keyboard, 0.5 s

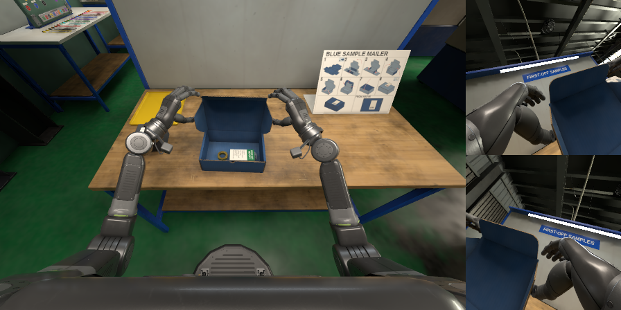R 139 352 479, -55 41 72, -10 -90 43, 68, tips 15 5 124, 21 88 126, 4 88 125, -13 88 122, -28 91 109. L -135 353 492, 61 41 68, -13 90 -42, 68, tips 15 -5 124, 21 -88 126, 4 -88 125, -12 -89 122, -27 -90 109. Base. Head 0 52. Camera 1426, 0 79 61, 100 0 0

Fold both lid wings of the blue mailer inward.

R> a13 f2 s2 q18 j2 x1 thumb 1 0 0 L> d15 f1 s4 e19 l2 x1
